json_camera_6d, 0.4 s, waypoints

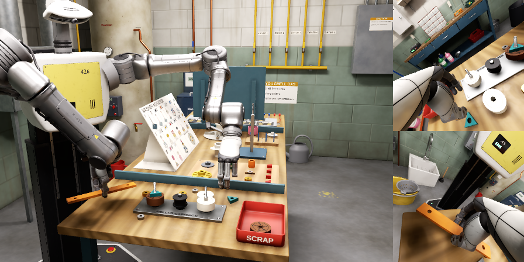R -301 192 1099, 1 96 26, -53 -22 82, 23, tips 15 31 134, 26 69 135, 6 70 135, -11 47 60. L 95 166 1133, 1 97 26, 16 -26 95, 40, tips 14 -24 134, 25 -80 135, 6 -80 135, -11 -43 71. Base. Camera 1324, -1 -96 -26
{"right": {"position": [-0.301, 0.192, 1.099], "rotation": [-0.847, 0.145, -0.511, -0.531, -0.220, 0.818], "gripper": 0.023, "thumb": [0.015, 0.031, 0.134], "index": [0.026, 0.069, 0.135], "middle": [0.006, 0.070, 0.135], "ring": [-0.011, 0.047, 0.060]}, "left": {"position": [0.095, 0.166, 1.133], "rotation": [-0.987, -0.030, 0.159, 0.161, -0.258, 0.953], "gripper": 0.040, "thumb": [0.014, -0.024, 0.134], "index": [0.025, -0.080, 0.135], "middle": [0.006, -0.080, 0.135], "ring": [-0.011, -0.043, 0.071]}, "base": [0.000, 0.000, 0.000]}

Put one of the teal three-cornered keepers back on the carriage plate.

{"right": {"position": [-0.301, 0.191, 1.099], "rotation": [-0.847, 0.146, -0.511, -0.531, -0.220, 0.818], "gripper": 0.008, "thumb": [0.014, 0.050, 0.128], "index": [0.025, 0.059, 0.132], "middle": [0.006, 0.062, 0.132], "ring": [-0.011, 0.046, 0.061]}, "left": {"position": [0.120, 0.173, 1.159], "rotation": [-0.940, -0.083, 0.330, 0.340, -0.246, 0.908], "gripper": 0.043, "thumb": [0.014, -0.021, 0.134], "index": [0.025, -0.081, 0.135], "middle": [0.007, -0.080, 0.135], "ring": [-0.011, -0.043, 0.071]}, "base": [0.000, 0.000, 0.000]}
